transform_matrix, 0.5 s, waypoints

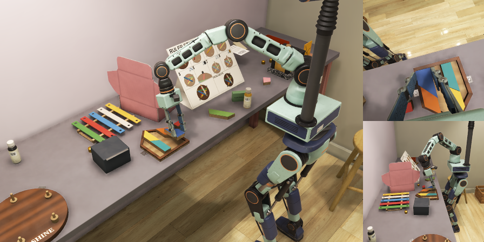R 342 481 81, -35 2 -94, 0 100 2, 45. Base. Camera -663 1407 1124, 59 -55 -59, -70 -72 -2
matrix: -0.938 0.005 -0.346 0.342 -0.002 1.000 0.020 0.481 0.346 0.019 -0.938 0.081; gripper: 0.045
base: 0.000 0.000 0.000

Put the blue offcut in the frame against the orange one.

matrix: -0.938 -0.003 -0.347 0.341 -0.005 1.000 0.005 0.481 0.347 0.007 -0.938 0.075; gripper: 0.036
